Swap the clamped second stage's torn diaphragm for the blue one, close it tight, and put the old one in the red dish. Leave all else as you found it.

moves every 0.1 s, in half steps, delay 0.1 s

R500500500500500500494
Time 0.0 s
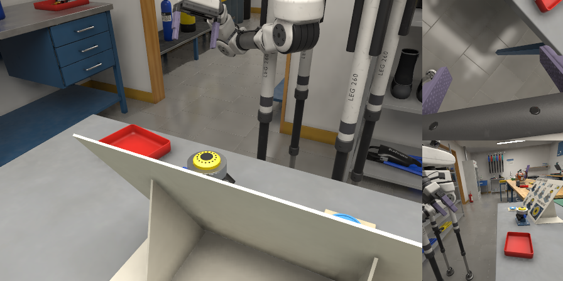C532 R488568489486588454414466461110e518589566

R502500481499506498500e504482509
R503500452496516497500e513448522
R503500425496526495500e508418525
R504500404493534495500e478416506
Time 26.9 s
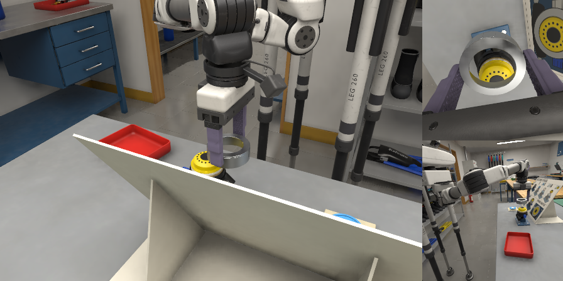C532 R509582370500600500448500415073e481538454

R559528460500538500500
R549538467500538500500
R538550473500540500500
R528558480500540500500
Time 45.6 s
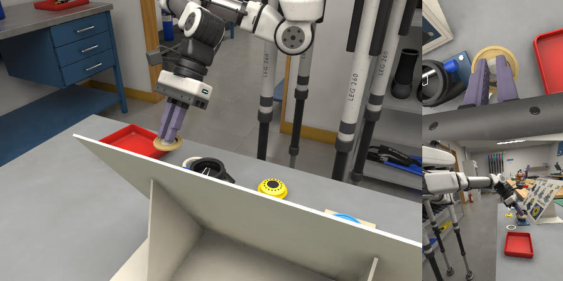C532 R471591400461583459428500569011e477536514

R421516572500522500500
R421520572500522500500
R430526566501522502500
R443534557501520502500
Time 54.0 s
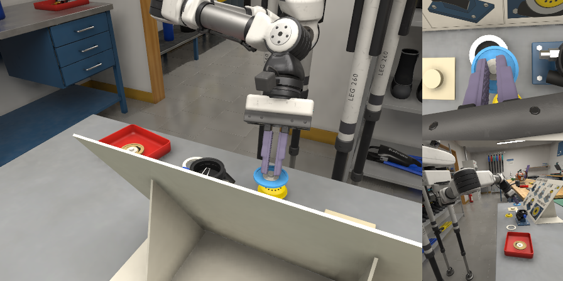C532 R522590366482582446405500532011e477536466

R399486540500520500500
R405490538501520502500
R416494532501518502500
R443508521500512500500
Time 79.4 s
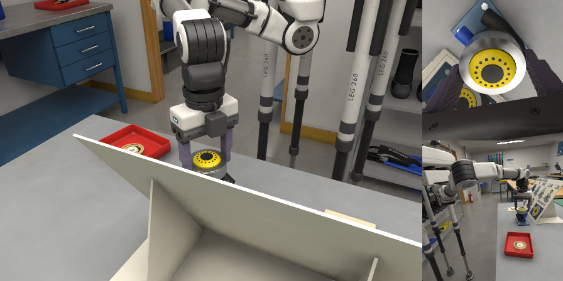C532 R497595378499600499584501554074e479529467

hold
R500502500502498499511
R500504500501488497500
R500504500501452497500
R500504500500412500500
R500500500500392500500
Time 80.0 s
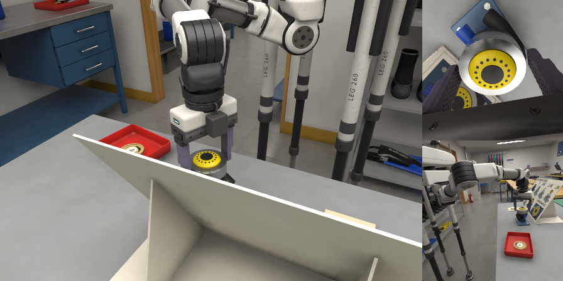C532 R497595378500600500575500566085e478531466

R501500502500390500500
R500500500498390501500
R500502500498390501500
R498500501498390501500
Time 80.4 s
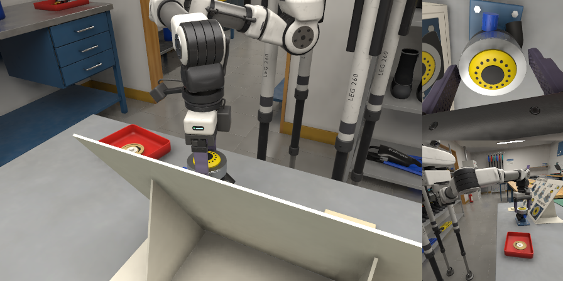C532 R497595378500600500505500600085e477536466

R500500500498390501500
R500500500498388501500
R500500500500388500500
R500500500500390500500
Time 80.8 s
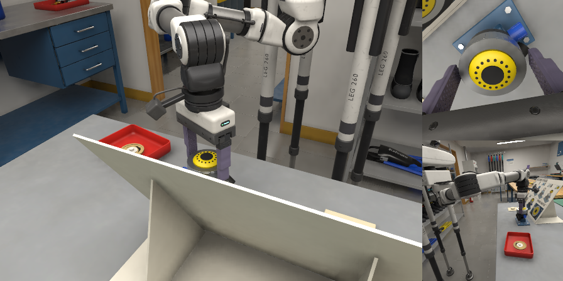C532 R497595378500600500430500572085e475541466

R500500500498390501500
R500500500498390501500
R498500501498390501500
R499500498498390501500
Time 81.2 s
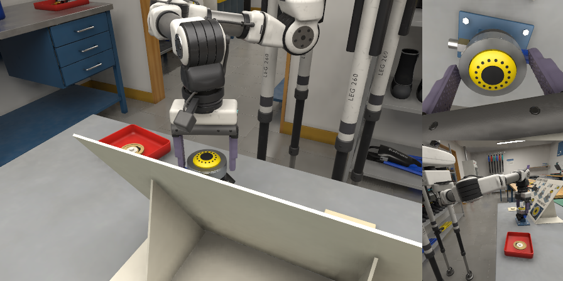C532 R497595378500600500400500499085e475544465

R500500500498390501500
R500500500500390500500
R500500500500388500500
R500500500498388501500
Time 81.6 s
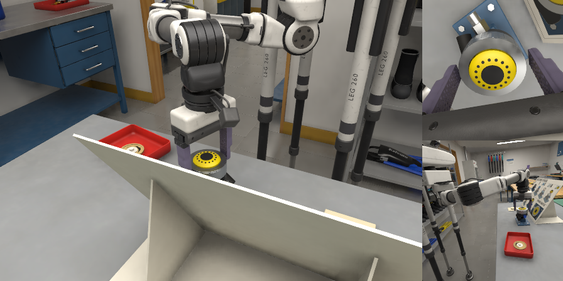C532 R497595378500600500440500420085e474548464

R500500500498390501500
R500502500500390500500
R500502500500390500500
R500500500498390501500
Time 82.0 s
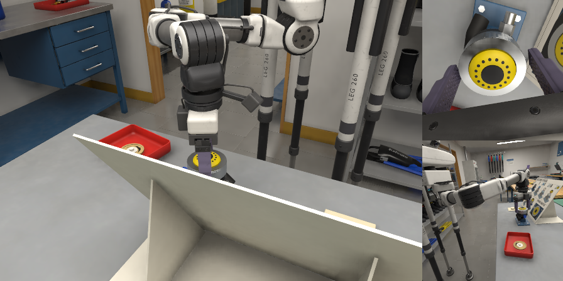C532 R497595378500600500508500400085e474551464

R500498500498390501500
R500500500498390501500e501490502
R500502500500390500500
R500500500500390500500
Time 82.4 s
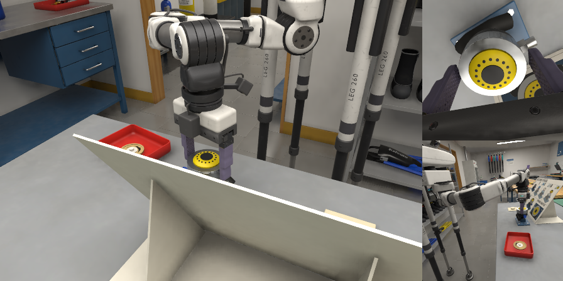C532 R497595378500600500578500437085e474551464

R500498500498396501479
R500500500498428501500
R500500500500472500500
R500500500502534499500
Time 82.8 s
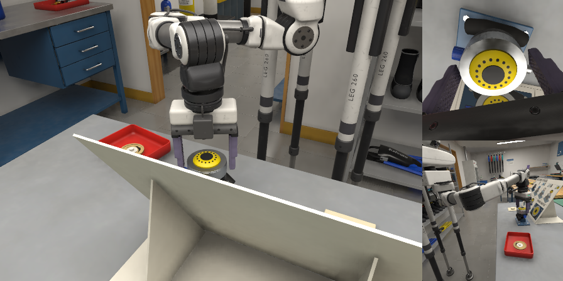C532 R497595378500600500600500502084e474552464

R500500500502586499500
R500500500502610499500
R500500500502614499500
R500500500502614499500
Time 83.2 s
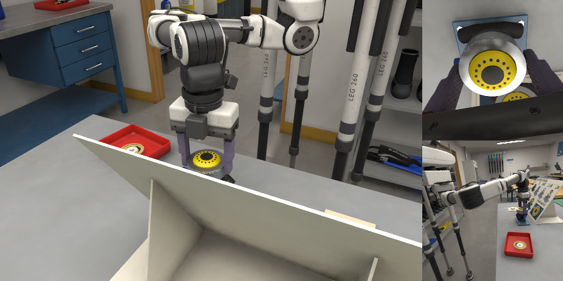C532 R497595378500600500590500456074e474551464

R500500500502612499500
R500500500502612499500
R500500500502612499500
R500500500502614499500
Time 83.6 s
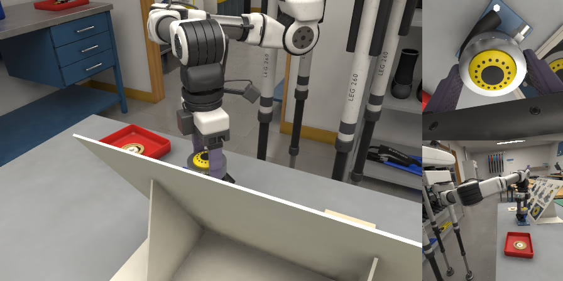C532 R497595378500600499517499402074e474546465

R500500500502614499500
R500500500504612498500
R500500500504612498500
R500500500504614498500
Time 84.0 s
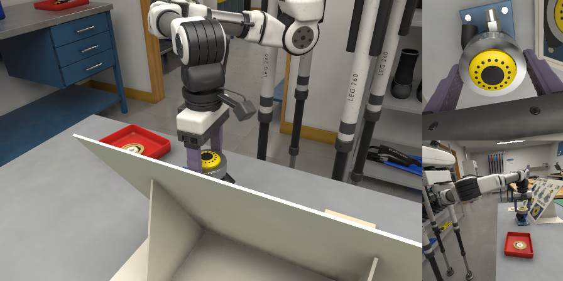C532 R497595378499600499439499421074e475542466

R500500500504614498500
R500500500503612496500
R500500500503612496500
R500500500503612496500e504488498
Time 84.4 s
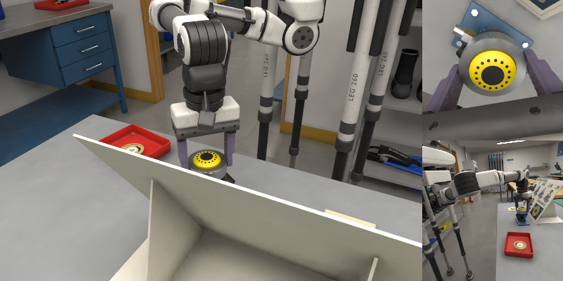C532 R497595378498600499402498482074e476538466

R500500500502614495500
R500500500500614496500
R500500500500614496500
R500500500500612496500e499500503
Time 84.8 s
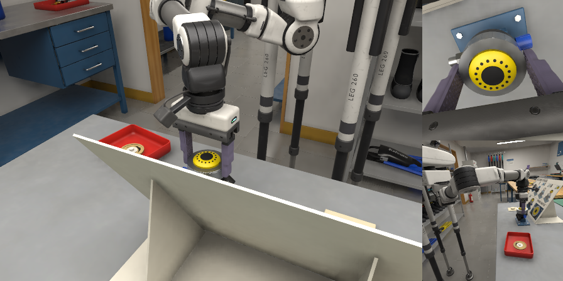C532 R497595378499600501421499561074e478533466

R500500500499612498500e496508502
R500500500499614498500
R500500500499614498500e499502503
R500500500500612500500e498506501
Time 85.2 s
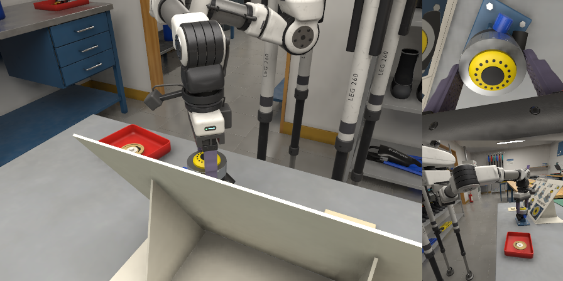C532 R497595378500600501492499600074e478532466

R500500500502612499500
R500500500502612499500
R500500500502606499500
R500500500502568499500
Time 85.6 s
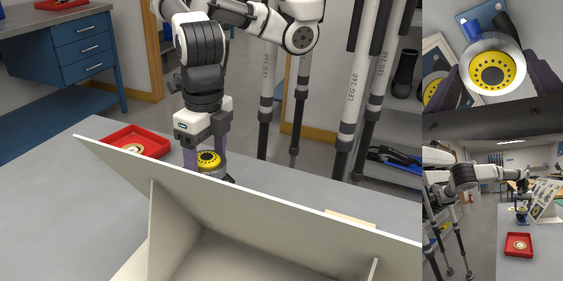C532 R497595378500600499568501574074e479530467

hold
hold
hold
R500500500502498499511
R500500500502490499500
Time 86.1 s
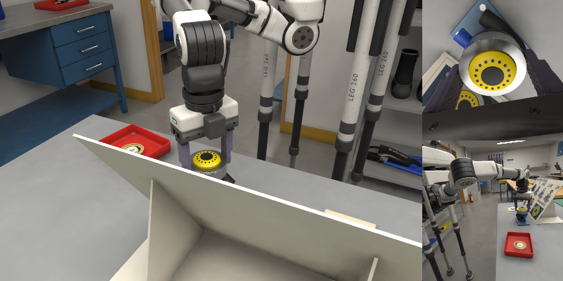C532 R497595378499600499586501550074e480527467

R500500500502452499500
R500500500499412498500
R500500500499392498500
R500502500500388500500
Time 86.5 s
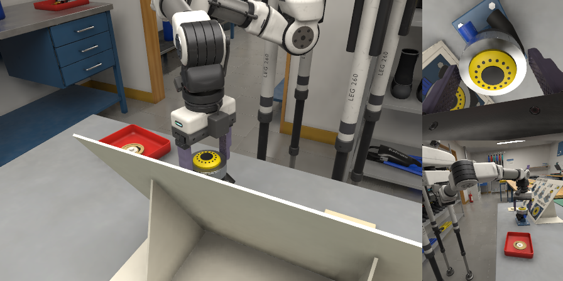C532 R497595378500600499565500576085e479530467

R500500500499388503500
R500500500498388501500
R500500500498388501500
R500500500498390501500
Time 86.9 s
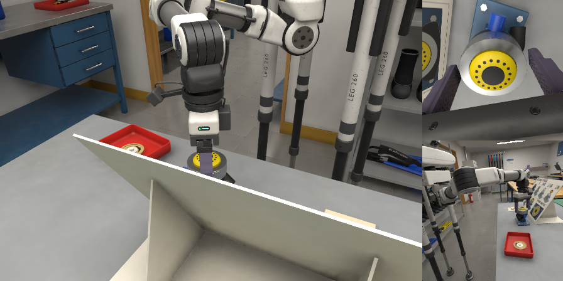C532 R497595378500600500488500599085e477536466

R500500500498390501500
R500500500500388500500
R500500500498388501500
R500500500498390501500
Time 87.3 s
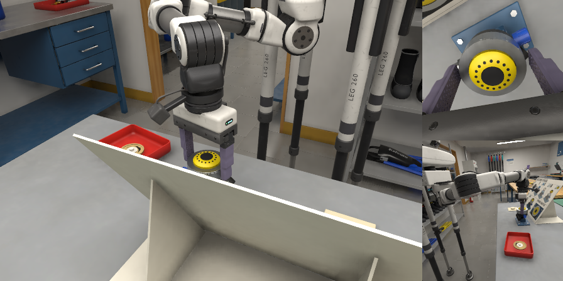C532 R497595378500600500414500550085e475542465

R498500501498390501500
R500500500498388501500
R500502500498388501500
R500500500498390501500
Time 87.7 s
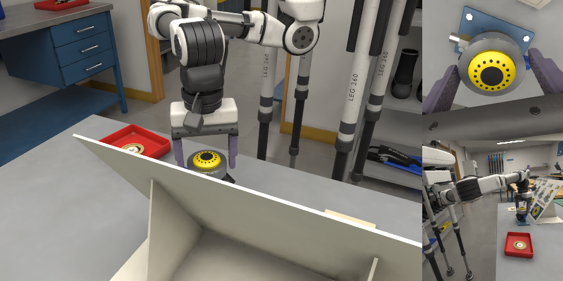C532 R497595378500600500404500471085e475545465

R500500500498390501500
R500500500500388500500
R500500500500388500500
R500500500498390501500
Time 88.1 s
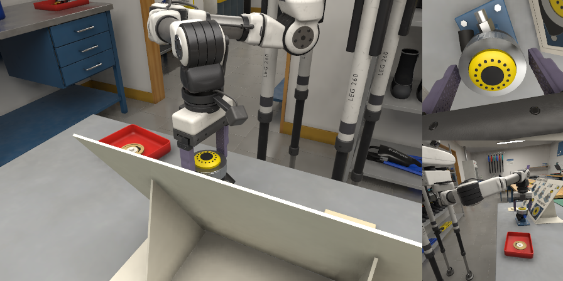C532 R497596378500600500447500415085e474548465

R500500500498390501500
R500500500498388501500
R500500500498388501500
R500500500498388501500
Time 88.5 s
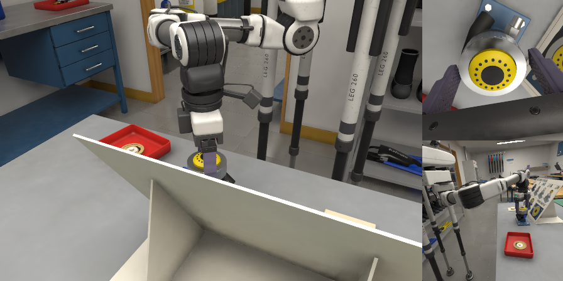C532 R497595378500600500526500403085e474551464

R500500500500390500500
R500500500500390500500
R500500500498388501500
R500500500498394501479
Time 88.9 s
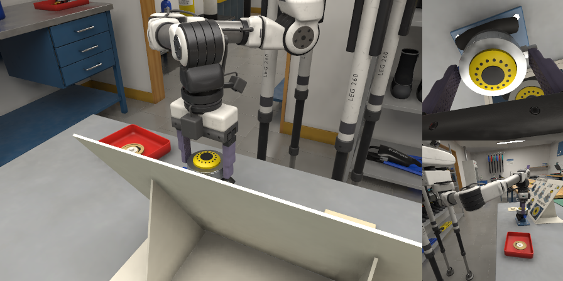C532 R497595378500600500588500453085e474553464

R500500500498428501500
R500500500500474500500
R500500500500536500500
R500500500502586499500e502472504
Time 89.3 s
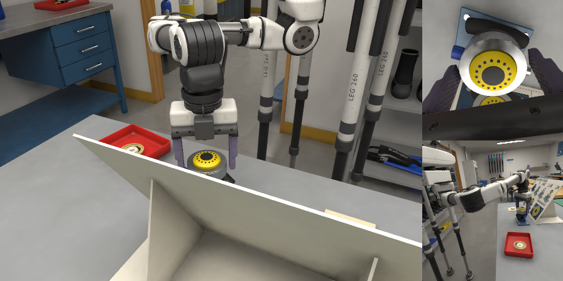C532 R497595378500600500600500503082e474554464

R500500500502608499500
R500500500502612499500e503470505
R500500500502614499500
R500500500502614499500
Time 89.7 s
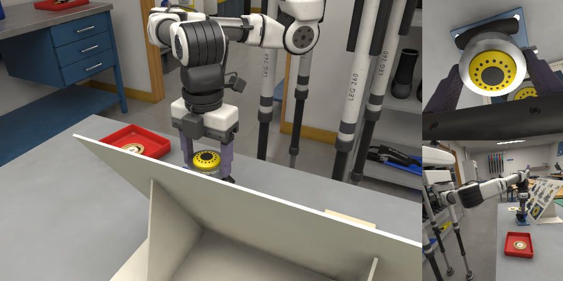C532 R497596378500600499578500437073e474549465

R500500500502612499500
R500500500504612498500
R500500500504614498500
R500500500504614498500
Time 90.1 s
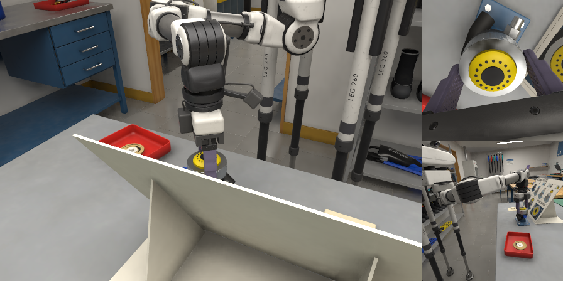C532 R497596378500600499506499400073e475545466

R500500500504612498500
R500500500504612498500
R500500500505614497500e502498495
R500500500505614496500
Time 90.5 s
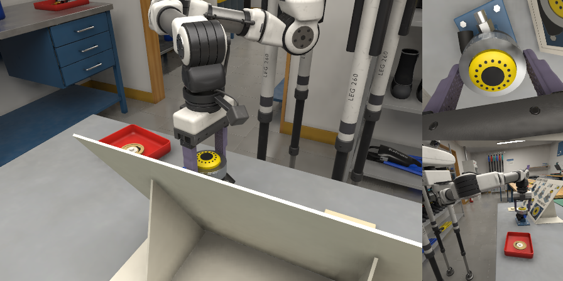C532 R497596378499600499430498429073e476540466

R500500500505612496500
R500502500502612495500
R500502500502614495500
R500502500502614495500e504486500
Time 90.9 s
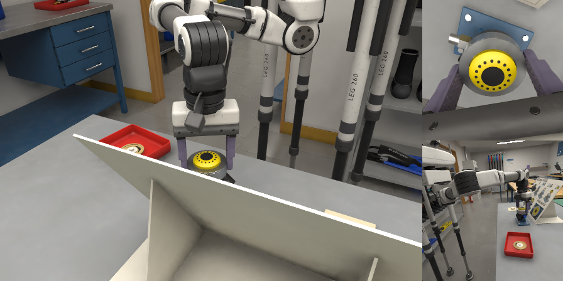C532 R497596378498600500400498504073e476537466

R500502500502612495500
R500502500500612496500
R500502500498614496500e503488505
R500502500498614496500e500496504
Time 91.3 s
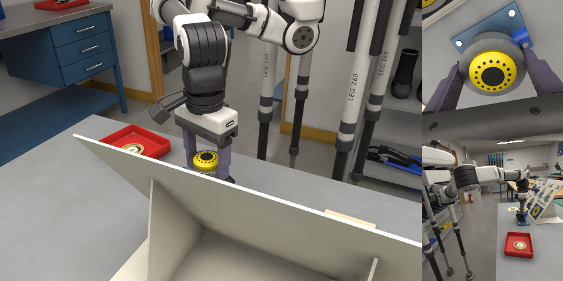C532 R497596378498600501435498576073e478532466

R500502500498612496500e494514505
R500502500498612496500e494512505
R500502500499614498500
R500502500500614500500
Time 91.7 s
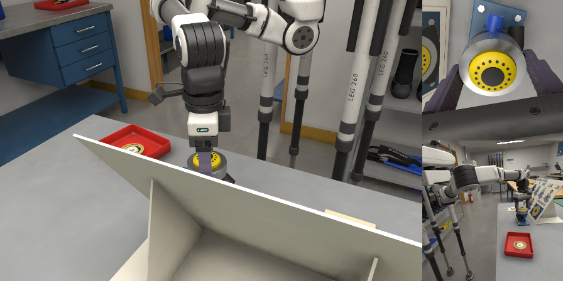C532 R497596378500600501524499597073e478531466

R500502500500612500500
R500502500500604500500e509478500
R500502500502566499500
R500502500500526500500
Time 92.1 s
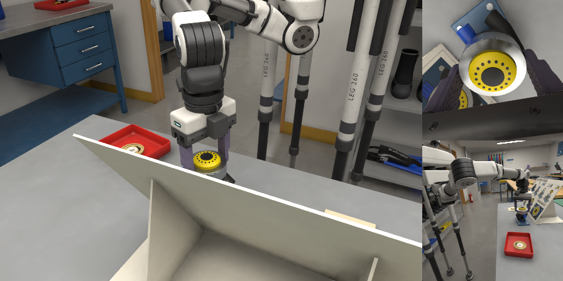C532 R497596378500600500581500559073e480527466

hold
hold
R500500500500498500512
R500500500500488500500
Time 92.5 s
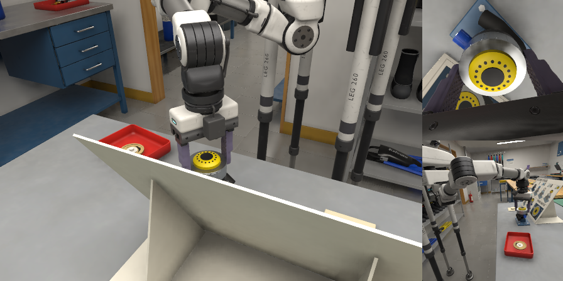C532 R497596378500600500587500549073e480526466

R500500500500452500500
R500500500500416500500
R500500500500398500500
R500500500498394501500
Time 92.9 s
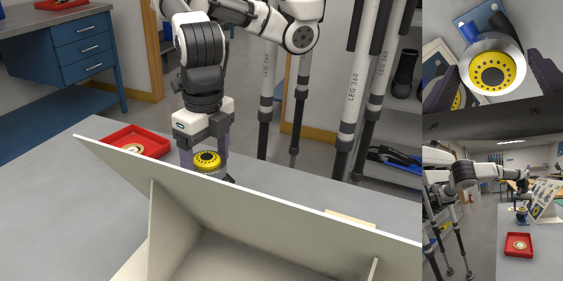C532 R497596378500600500551500586085e479530466

R499500498498394501500
R500500500500396500500
R502500499498396501500
R500502500498394501500
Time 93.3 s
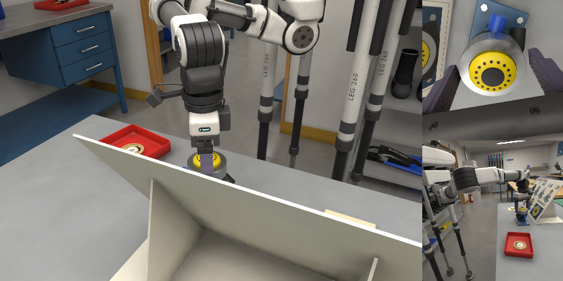C532 R497596378500600500477500597085e477536466

R500500500498394501500
R500500500500394500500
R500500500500394500500
R500500500498396501500
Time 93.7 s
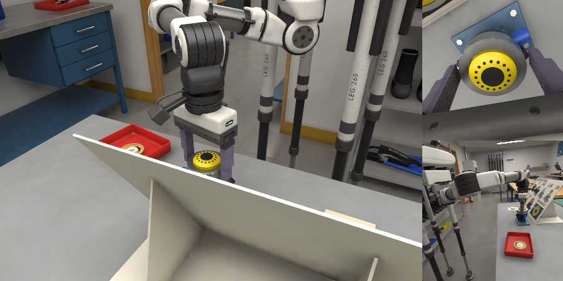C532 R497596378500600501420500560085e476539466

R500500500497396499500
R498500501498394501500
R498500501498394501500
R500500500498394501500
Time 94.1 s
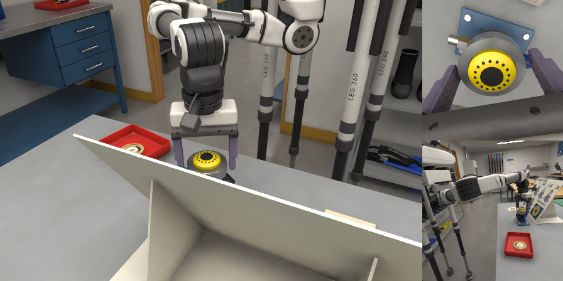C532 R497596378500600500401500487085e475543466

R500502500500396500500
R500500500500396500500
R502500499498394501500
R500500500498394501500
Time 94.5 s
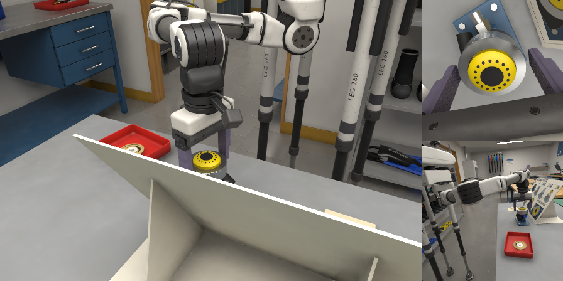C532 R497596378500600500438500421085e474546465

R500500500498394501500
R499500498498394501500
R500500500500396500500
R500500500500396500500
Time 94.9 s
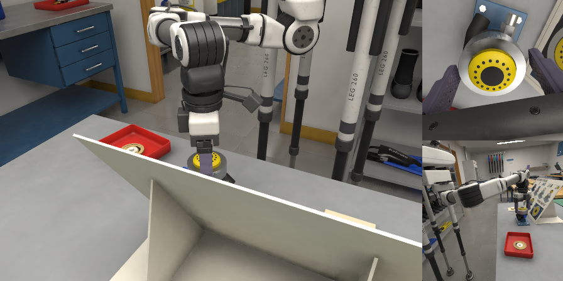C532 R497596378500600500521500402085e474550464

R500500500498394501500
R500500500498402501500
R500500500500438500500
R500500500500476500500
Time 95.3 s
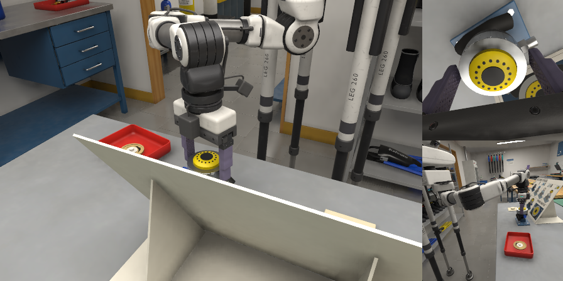C532 R497596378500600500574500433085e474552464

hold
R500500500500500500479
hold
hold
hold
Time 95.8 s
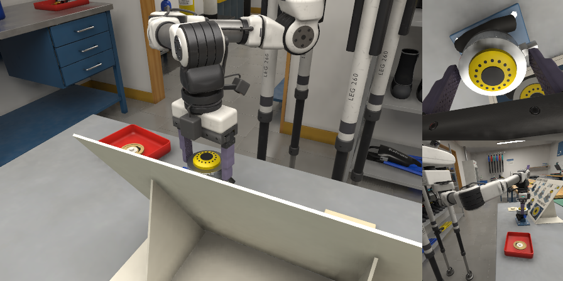C532 R497596378500600500577500437085e474552464

hold
hold
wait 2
R500500500500544500500
R500500500502588499500e500500500
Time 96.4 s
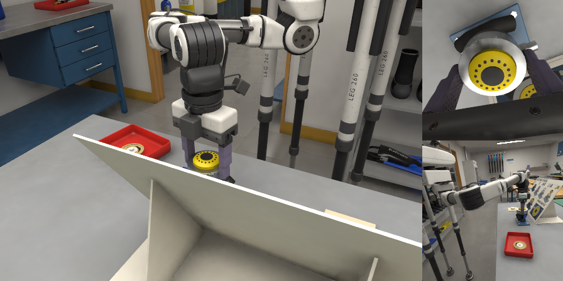C532 R497596378500600500575500434074e474552464

R500500500502606499500
R500500500502606499500
R500500500502606499500
R500500500502606499500
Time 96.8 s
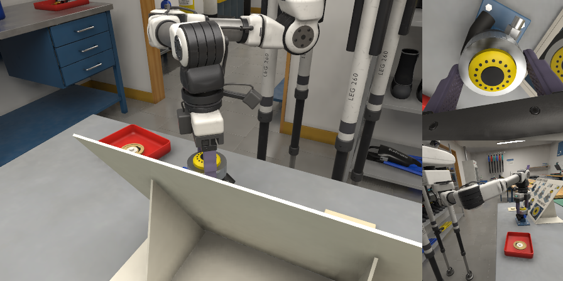C532 R497596378500600499508499400074e474551465

R500500500504606498500
R500500500504606498500
R500500500504606498500
R500500500504606498500
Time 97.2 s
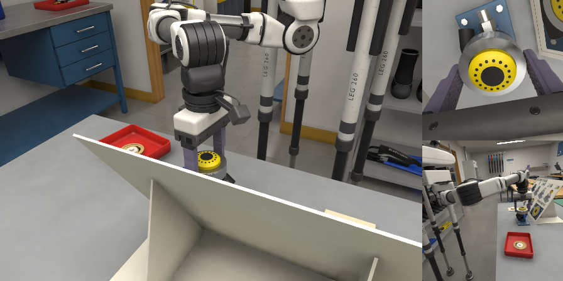C532 R497596378499600499436499424074e474548465

R500500500504606498500e503492496
R500500500503606496500
R499500498503606496500
R499500498503602496500
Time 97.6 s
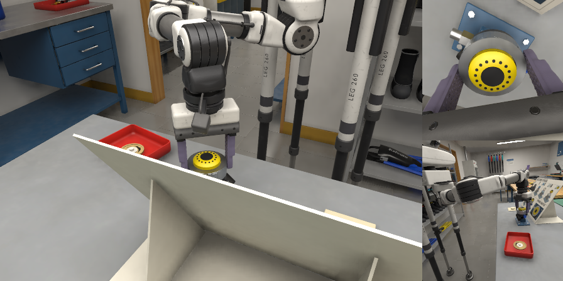C532 R497596378498600500400498491074e475545465

R499500498500580496500
R499500498498556496500
R499500498498542496500
R499500498499540498500
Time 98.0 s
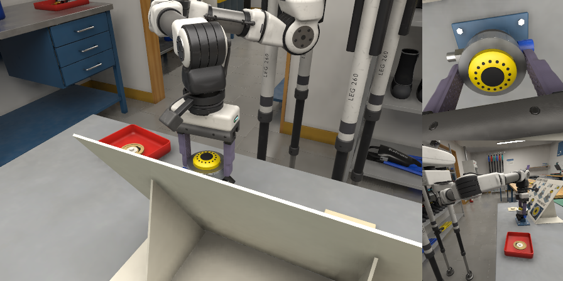C532 R497596378499600501410499543074e475541465

R499500498499540498500
R499500498499540498500
R499500498499540498500
R499500498499540498500
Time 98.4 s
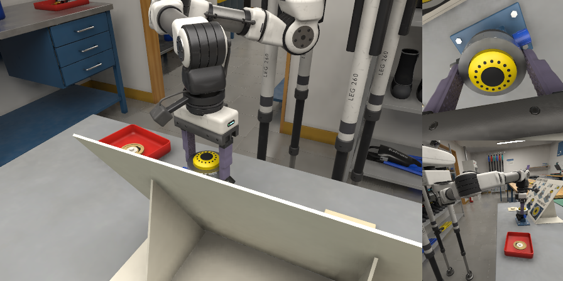C532 R497596378499600501426499568074e476540465

R499500498499540498500
R499500498499540498500
R499500498499540498500
R499500498499540498500
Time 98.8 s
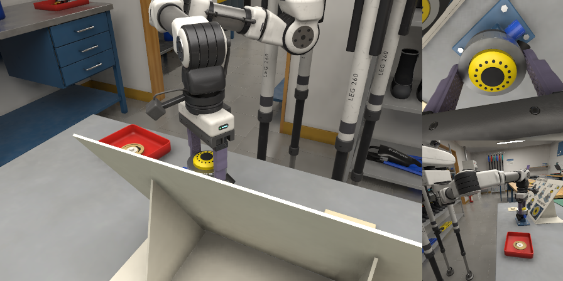C532 R497596378499600501452499588074e476537466

R499500498499542498500
R499500498499540498500
R500500500500500500500
hold
